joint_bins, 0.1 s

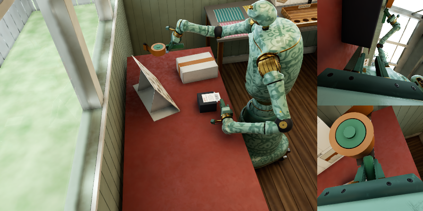R joints 68 25 -33 74 71 -102 45, 703 -260 180, 53 8 -84, 14 -99 0, 22. L joints -19 44 3 109 159 -80 10, 319 223 80, 21 -98 1, 0 1 100, 30. Torso joints 292. Base. Camera 398 1533 1353, 18 -70 -70, -98 -14 -11

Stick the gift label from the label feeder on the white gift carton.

128 128 128 128 128 128 128 27 129 127 127 128 127 129 128 69 128 128 128 128
